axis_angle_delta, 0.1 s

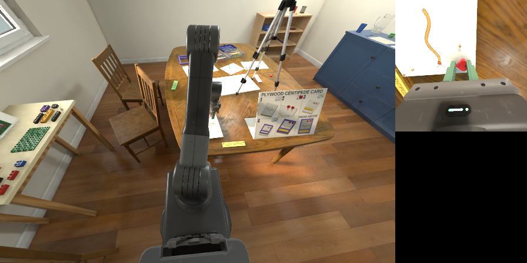R 571 -163 48, 0 0 -100, 100 8 0, 25. Base. Camera -93 -6 725, 61 -5 -79, -8 -100 0

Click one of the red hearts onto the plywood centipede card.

position: 0.0 0.0 -0.8; gripper: 0.0
